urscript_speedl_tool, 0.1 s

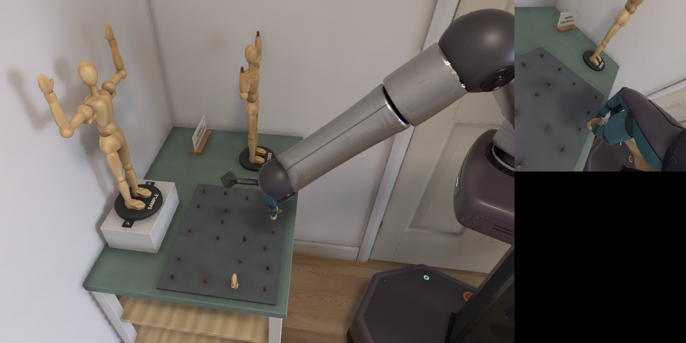R 33 642 575, 0 100 0, 12 0 99, 0, tips 15 35 125, 16 56 126, 6 44 67, -10 41 59, -21 41 53. Camera 745, -1 67 74, 100 1 0

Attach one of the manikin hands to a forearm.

speedl(in_tool([0.019, 0.045, -0.163, 0.00, 0.00, -0.63]), a=5)
rq_move(255)
set_thumb([0.000, 0.000, 0.000])
set_index([0.000, 0.000, 0.000])
set_middle([0.000, 0.000, 0.000])
set_ring([0.000, 0.000, 0.000])
set_little([0.000, 0.000, 0.000])
